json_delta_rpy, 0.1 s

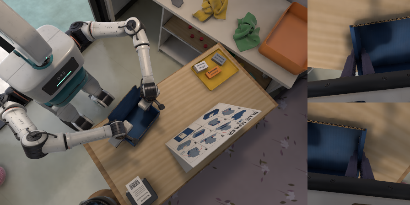R 529 -52 37, 1 0 -100, -5 -100 0, 8. L 538 170 46, 1 -1 -100, -5 -100 1, 15. Base. Camera 698 -98 1113, -13 27 -95, 82 57 5

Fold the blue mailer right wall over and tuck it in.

{"right": {"grip": 0.03}, "left": {"position": {"x": 0.0, "y": 0.1, "z": -2.0}, "grip": 0.07}}
